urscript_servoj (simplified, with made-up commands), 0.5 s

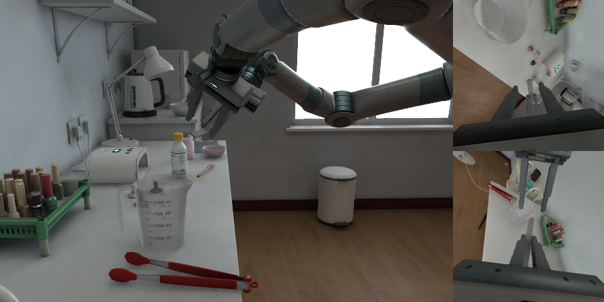R joints 69 0 -53 81 -108 65 -55, 676 256 893, 16 81 -56, 80 22 55, 16. L joints -36 112 34 116 -80 33 135, 633 348 917, 59 -41 -70, 80 21 55, 55. Torso joints 514. Camera 133 1058 1071, 51 -83 -25, -85 -52 0
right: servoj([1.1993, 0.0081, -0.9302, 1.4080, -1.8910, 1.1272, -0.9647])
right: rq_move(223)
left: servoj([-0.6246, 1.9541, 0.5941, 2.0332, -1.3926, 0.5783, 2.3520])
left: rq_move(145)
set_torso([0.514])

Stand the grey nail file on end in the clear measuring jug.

right: rq_move(255)
left: servoj([-0.7061, 2.0251, 0.5833, 2.0046, -1.4428, 0.4795, 2.4142])
